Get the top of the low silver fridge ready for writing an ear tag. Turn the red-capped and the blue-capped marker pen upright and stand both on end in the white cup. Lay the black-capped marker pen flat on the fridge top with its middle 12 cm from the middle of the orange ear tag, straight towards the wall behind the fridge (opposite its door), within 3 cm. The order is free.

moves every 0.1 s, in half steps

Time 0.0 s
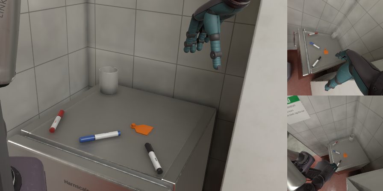C525 R534545406500600500466500594096t515488623i521606624m504606625r487607622l472604602e464482357

R497500499
Rm500498500
Ri498500500m500481499r500489501l500498501
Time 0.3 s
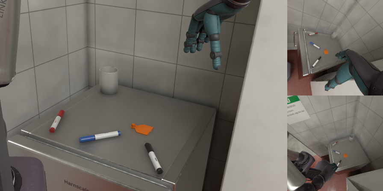C525 R534545406500600500466500594096t515488623i521606624m504605625r487606622l472604602e464482357

Ri496500500m500456485r500458494l502476507
Ri495500500m502445462r502437467l506446496
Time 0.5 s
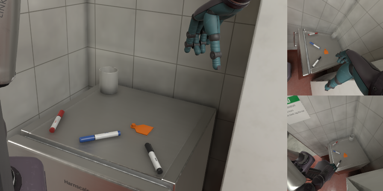C525 R534545406500600500466500594086t515488623i518605624m504572617r487577620l473589608e464482357

Rm502459456r503449447l507439468
Ri498500500m502482469r502477457l505461455
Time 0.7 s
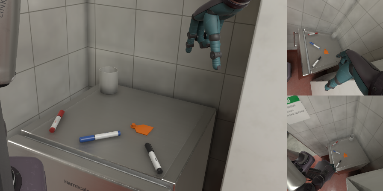C525 R534545406500600500466500594072t515488623i516604624m506545585r490540580l478541587e464482357

R500498500l501489465
Rm500499494r500500496l500500486
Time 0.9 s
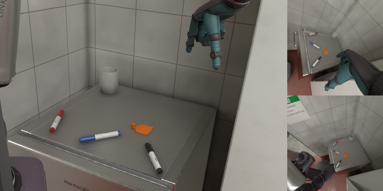C525 R534545406500600500466500594071t515488623i516605624m506543579r490540571l478538564e464482357

Rt500501500i500499500m500500495r500501495l500501494
R497506502500504500500t500511501i500489501l501501496
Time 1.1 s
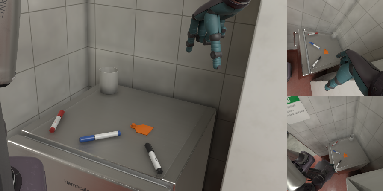C525 R534545406500600500466500594070t515489623i516604624m506543575r490540568l478539561e464482357

R493516504501510497500t500514501i500488501
R488536512500522496500t500515501i500485501r500500499
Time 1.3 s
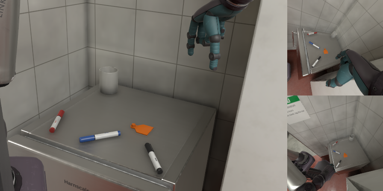C525 R534547407500600500468500595054t515500624i516594625m506543574r490541566l479539560e463482357

R482556520500536493500t500513500i500486500
R475582528500550493500t500513500i500487500
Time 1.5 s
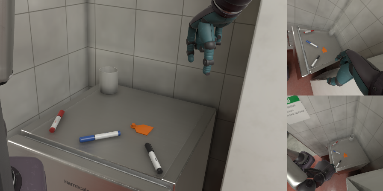C525 R533551408502600500478501598042t515507624i516584625m506543574r490540566l479539560e461481357

R469600534501562490500t500513500i500488500
R467614538500570488500t500511500i500495500
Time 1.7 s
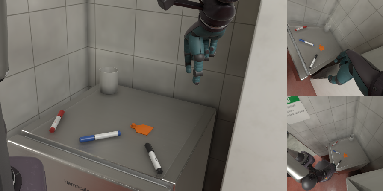C525 R531559411504600500495501600030t515515624i516577625m506543574r490540566l479539560e456480356

R466620541499574487500t500503500i500495500
R464622542499576487500t500502500i500496500
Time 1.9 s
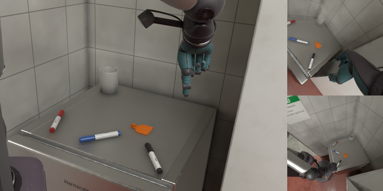C525 R528569415507600498515501599027t515518624i516576625m506543574r490540566l479539560e452479356

R464624542496576486500t500498500i499500500
R468616540496570489500t500504499i500496499r500500499
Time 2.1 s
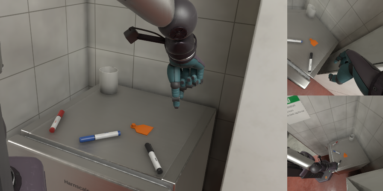C525 R526579418509599495535501594027t515518624i515575625m506543574r490540566l479539560e450479356

R472602535496562489500t500499500i499500500r500499500
R475588533497554490500t500504500i500495500r500500499
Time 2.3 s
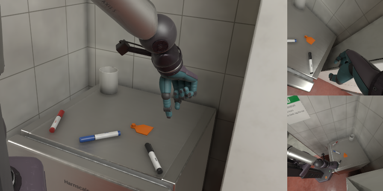C525 R524585420510599492547502588024t515519624i515573625m506543574r490540566l479539559e450479360

R477578532497548490500t500508499i500492499m500500497r500500497l500500498
R479574531498546492500t500502500i500498500m500500501r500501500l500499500e470524608
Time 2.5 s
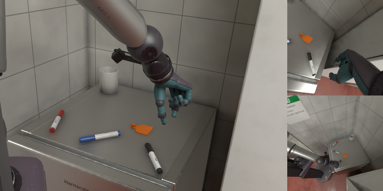C525 R522593423511599489561502579017t515523624i515568625m506543572r490540564l479539558e450480366

R479570528496544493500t500499500i500503500m500500501r500500501l500500501e452534625
R481568527496544493500
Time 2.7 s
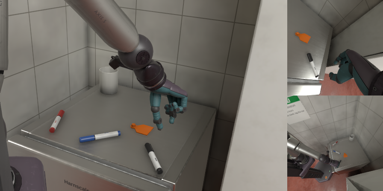C525 R520599425511598487570502571021t515522624i515572625m506543574r490540566l479539560e447483375

R479580531494550494500
R476592537493558492500e382614691
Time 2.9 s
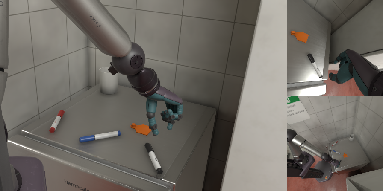C525 R519606427510598483579502561022t515521624i515573625m506543574r490540566l479539560e442487387

R475598540492562491500e367644689
R477592539492560491500e366662664
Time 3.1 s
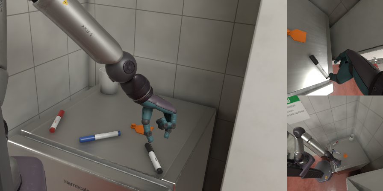C525 R517614430509597479588502547022t515521624i515573625m506543574r490540566l479539560e433497402

R481576532495550491500e389650620
R485558522496538493500e419622580
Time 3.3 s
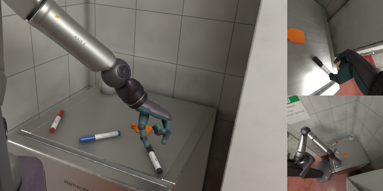C525 R515620432508597477594501534022t515521624i515573625m506543574r490540566l479539560e423509414

R489538513497524495500
hold
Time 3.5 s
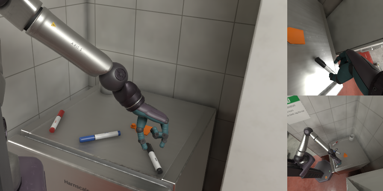C525 R514623434508597475596500528022t515521624i515573625m506543574r490540566l479539560e418517418

hold
R499502498500502500500
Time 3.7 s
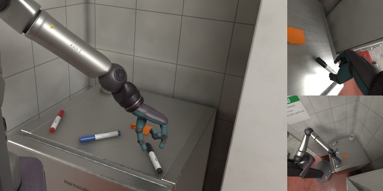C525 R514623434508597475596499527022t515521624i515573625m506543574r490540566l479539560e416519419

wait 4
R501500497
hold
hold
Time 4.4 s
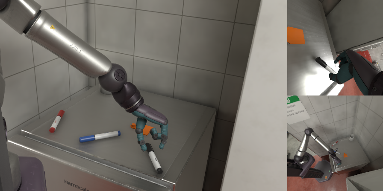C525 R514624434507597475596499526022t515521624i515573625m506543574r490540566l479539560e416520419

R502508496t500501500
R504518495t500505500i500495500m500500499r500500499l500500499
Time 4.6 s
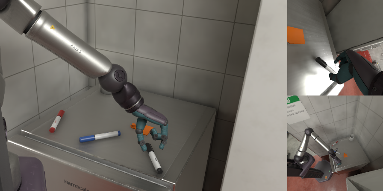C525 R514624433507597475597499526022t515521624i515573625m506543574r490540566l479539560e417520419

R506532494501502502500t500502500i500498500m500501500r501500500
R504538495t500504500i500497500r500500499
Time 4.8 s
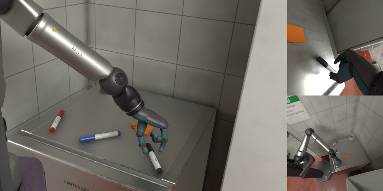C525 R515627433507597475597500526018t515524624i515571625m506544574r491540566l478539559e418521420

R504534495t500499500i499500500m500500501r500500501l501500500
R502524496
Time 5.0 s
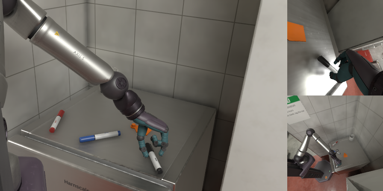C525 R515630433506597475597500525018t515524624i515571625m506544574r490540566l479539559e419522421

R501512497
hold
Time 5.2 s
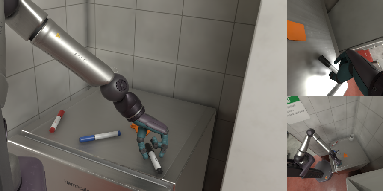C525 R515631433506597475597500525019t515523624i515571625m506543574r490540566l479539559e420523422

hold
hold
R500500500t500504500i500496500
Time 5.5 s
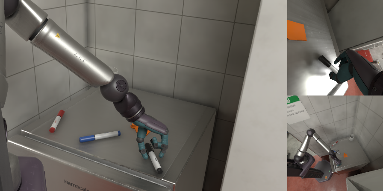C525 R515631433506597475597500525019t515523624i515571625m506543574r490540566l479539559e420523422

hold
Rt500504500i500495500
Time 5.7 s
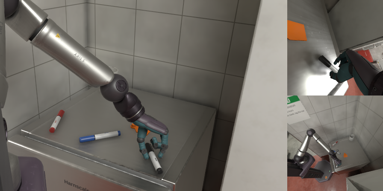C525 R515631433506597475597500525014t515526624i515568625m506543574r490540566l479539559e420523422

R500500500t500503500i500495500
Rt500503500i500495500
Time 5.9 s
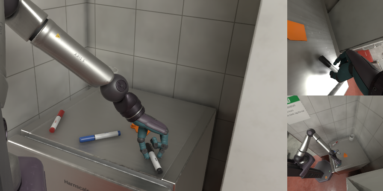C525 R515631433506597475597500525011t515528624i515565625m506543574r490540566l479539559e420523422

Rt500503500i501495500
Rt500503500i501495500
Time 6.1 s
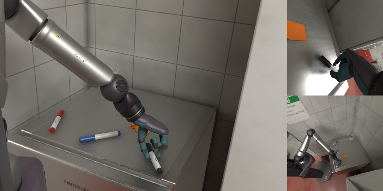C525 R515631433506597475597500525008t515530624i516562625m506543574r490540566l479539559e420523422

R501498497t500503500i501495500
R499490498t500504500i500495500
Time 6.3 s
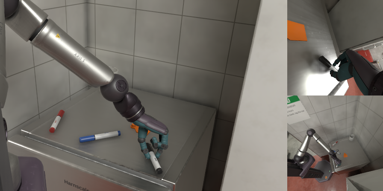C525 R515631433506597475597500525006t515531624i516560626m506543574r490540566l479539559e420523422

R501480502500498500500t499500500i500499500
R500466516500492500500t500504499i500495498m500500499r500500499
